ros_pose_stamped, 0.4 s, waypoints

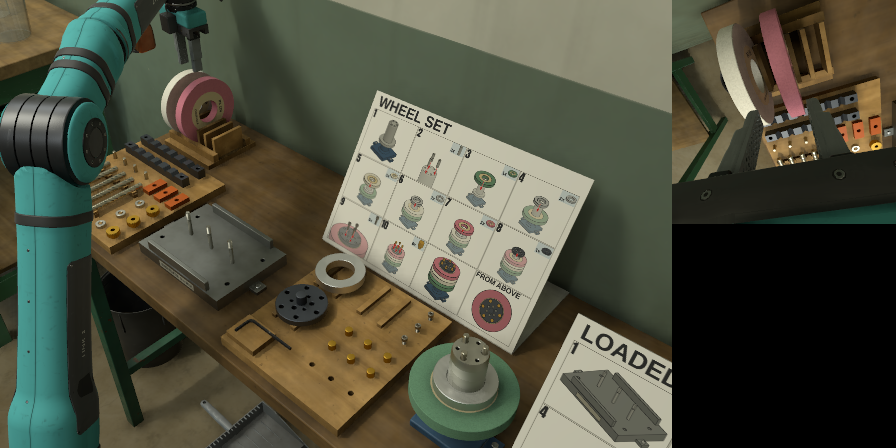R 842 253 1033, 0 -1 -100, -37 -93 1, 44. Base. Camera -211 -608 1644, 70 34 -62, 44 -90 0
pose: {position: {x: 0.8420, y: 0.2527, z: 1.0334}, orientation: {x: 0.982, y: -0.187, z: 0.001, w: 0.003}}
gripper: {position: 0.0439}
base: {forward: 0.0000, left: 0.0000, turn_left: 0.000}

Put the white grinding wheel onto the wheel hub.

pose: {position: {x: 0.8672, y: 0.2949, z: 1.0209}, orientation: {x: 0.990, y: -0.144, z: 0.001, w: -0.001}}
base: {forward: 0.0001, left: 0.0002, turn_left: 0.000}
